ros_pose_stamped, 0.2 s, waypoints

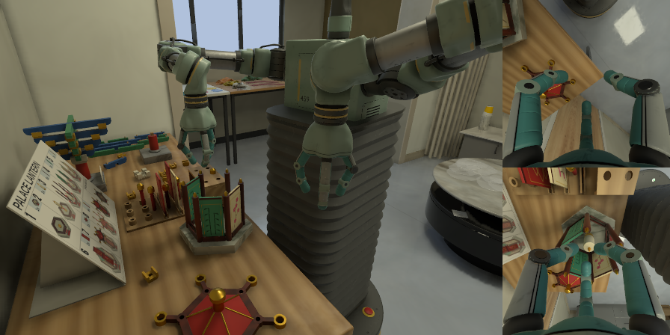R 444 -118 221, 1 0 -100, -76 65 -1, 28, tips 0 -22 147, 19 11 147, -19 11 146. L 368 243 240, 0 0 -100, -92 39 0, 62, tips 0 39 147, 33 -20 147, -34 -19 147. Base. Camera 799 552 532, -57 -71 -41, -78 63 -2
right_pose: {position: {x: 0.4436, y: -0.1176, z: 0.2209}, orientation: {x: -0.416, y: 0.909, z: -0.001, w: 0.006}}
right_gripper: {position: 0.0280}
right_thumb: {thumb_x: 0.0000, thumb_y: -0.0220, thumb_z: 0.1467}
right_index: {index_x: 0.0190, index_y: 0.0109, index_z: 0.1465}
right_middle: {middle_x: -0.0192, middle_y: 0.0108, middle_z: 0.1464}
left_pose: {position: {x: 0.3678, y: 0.2432, z: 0.2402}, orientation: {x: 0.553, y: -0.833, z: 0.001, w: 0.001}}
left_gripper: {position: 0.0618}
left_thumb: {thumb_x: 0.0000, thumb_y: 0.0386, thumb_z: 0.1468}
left_index: {index_x: 0.0334, index_y: -0.0199, index_z: 0.1466}
left_middle: {middle_x: -0.0341, middle_y: -0.0191, middle_z: 0.1466}
base: {forward: 0.0000, left: 0.0000, turn_left: 0.000}

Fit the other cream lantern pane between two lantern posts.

right_pose: {position: {x: 0.4580, y: -0.1801, z: 0.2207}, orientation: {x: -0.509, y: 0.861, z: 0.000, w: 0.006}}
right_thumb: {thumb_x: 0.0000, thumb_y: -0.0224, thumb_z: 0.1467}
right_index: {index_x: 0.0189, index_y: 0.0107, index_z: 0.1465}
right_middle: {middle_x: -0.0195, middle_y: 0.0106, middle_z: 0.1463}
left_pose: {position: {x: 0.3675, y: 0.2434, z: 0.2403}, orientation: {x: 0.553, y: -0.833, z: 0.000, w: 0.001}}
left_gripper: {position: 0.0621}
left_thumb: {thumb_x: 0.0000, thumb_y: 0.0386, thumb_z: 0.1469}
left_index: {index_x: 0.0330, index_y: -0.0201, index_z: 0.1469}
left_middle: {middle_x: -0.0346, middle_y: -0.0187, middle_z: 0.1468}
